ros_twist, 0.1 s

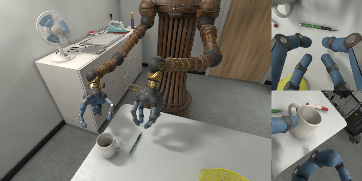R 1060 -185 118, 76 53 -37, 48 -85 -22, 105, tips 0 -62 179, 140 0 160, 0 62 179, 26 0 114. L 981 32 106, 50 -5 -87, -68 -64 -35, 36, tips 0 28 179, 28 0 179, 0 -28 179, -28 0 179. Camera 1411 181 647, -73 -32 -60, -37 93 -4

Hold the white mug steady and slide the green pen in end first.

right_twist: {linear: {x: 0.000, y: 0.000, z: 0.000}, angular: {x: 0.00, y: 0.00, z: 0.00}}
right_gripper: {position: 0.104}
right_thumb: {thumb_x: 0.000, thumb_y: 0.000, thumb_z: 0.000}
right_index: {index_x: 0.000, index_y: 0.000, index_z: 0.000}
right_middle: {middle_x: 0.000, middle_y: 0.000, middle_z: 0.000}
right_ring: {ring_x: 0.000, ring_y: 0.000, ring_z: 0.000}
left_twist: {linear: {x: 0.097, y: -0.052, z: -0.084}, angular: {x: 0.00, y: 0.00, z: 0.00}}
left_gripper: {position: 0.029}
left_thumb: {thumb_x: 0.000, thumb_y: -0.020, thumb_z: 0.000}
left_index: {index_x: -0.020, index_y: 0.000, index_z: 0.000}
left_middle: {middle_x: 0.000, middle_y: 0.030, middle_z: 0.000}
left_ring: {ring_x: 0.030, ring_y: 0.000, ring_z: 0.000}
